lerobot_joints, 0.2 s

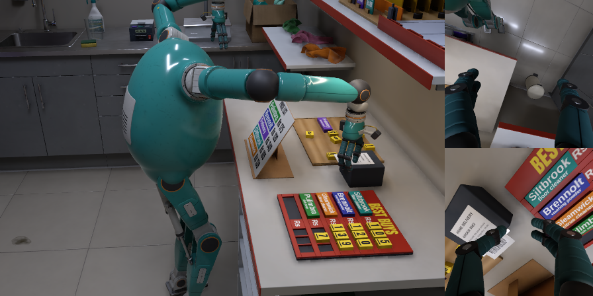R joints 87 105 -87 90 -75 78 -29, 398 -566 105, 3 -2 -100, -86 -52 -1, 41, tips 0 -30 146, 12 28 147, -12 28 146. L joints 154 113 -112 127 -59 107 136, 268 365 272, -1 0 -100, -3 100 0, 126, tips 0 75 145, 12 -74 147, -12 -74 147. Torso joints 473. Base. Camera -396 -1658 822, 28 84 -46, 95 -32 -1
{"right_j1.pos": 87.2, "right_j2.pos": 104.8, "right_j3.pos": -86.8, "right_j4.pos": 89.6, "right_j5.pos": -74.5, "right_j6.pos": 77.5, "right_j7.pos": -28.9, "right_grip.pos": 32, "right_thumb_x.pos": 0.0, "right_thumb_y.pos": -29.5, "right_thumb_z.pos": 145.7, "right_index_x.pos": 11.5, "right_index_y.pos": 28.3, "right_index_z.pos": 146.7, "right_middle_x.pos": -11.5, "right_middle_y.pos": 28.4, "right_middle_z.pos": 146.5, "left_j1.pos": 153.9, "left_j2.pos": 113.1, "left_j3.pos": -111.6, "left_j4.pos": 126.9, "left_j5.pos": -59.4, "left_j6.pos": 107.3, "left_j7.pos": 136.3, "left_grip.pos": 100, "left_thumb_x.pos": 0.0, "left_thumb_y.pos": 75.1, "left_thumb_z.pos": 145.4, "left_index_x.pos": 11.5, "left_index_y.pos": -74.0, "left_index_z.pos": 146.5, "left_middle_x.pos": -11.5, "left_middle_y.pos": -74.1, "left_middle_z.pos": 146.5, "t1.pos": 472.9, "forward.pos": 0.0, "left.pos": 0.0, "turn_left.pos": 0.0}

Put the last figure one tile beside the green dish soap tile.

{"right_j1.pos": 93.9, "right_j2.pos": 96.3, "right_j3.pos": -91.3, "right_j4.pos": 86.3, "right_j5.pos": -74.6, "right_j6.pos": 78.8, "right_j7.pos": -13.9, "right_grip.pos": 32, "right_thumb_x.pos": 0.0, "right_thumb_y.pos": -29.3, "right_thumb_z.pos": 145.6, "right_index_x.pos": 11.5, "right_index_y.pos": 27.6, "right_index_z.pos": 146.6, "right_middle_x.pos": -11.5, "right_middle_y.pos": 28.6, "right_middle_z.pos": 146.4, "left_j1.pos": 153.5, "left_j2.pos": 112.9, "left_j3.pos": -112.0, "left_j4.pos": 126.9, "left_j5.pos": -59.7, "left_j6.pos": 106.8, "left_j7.pos": 136.1, "left_grip.pos": 100, "left_thumb_x.pos": 0.0, "left_thumb_y.pos": 75.1, "left_thumb_z.pos": 145.4, "left_index_x.pos": 11.5, "left_index_y.pos": -74.0, "left_index_z.pos": 146.5, "left_middle_x.pos": -11.5, "left_middle_y.pos": -74.1, "left_middle_z.pos": 146.5, "t1.pos": 474.3, "forward.pos": -0.2, "left.pos": -0.2, "turn_left.pos": 0.0}
